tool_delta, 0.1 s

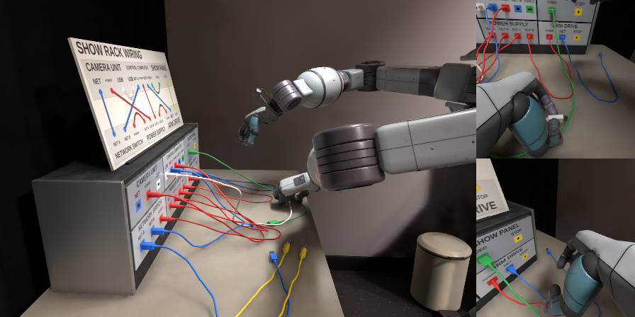R 13 273 1211, -45 88 -13, -28 0 96, 21, tips 24 29 133, 25 87 135, 9 54 92. L 179 474 1125, -6 84 54, 99 0 11, 0, tips 24 -44 133, 27 -68 137, 9 -56 78. Base. Camera 1275, 0 26 97, 100 1 0

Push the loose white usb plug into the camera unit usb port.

R500500500500500500501t500500500i500499500m500500500 L500501499500500500501t502486493i503515491m500500500 B500500500
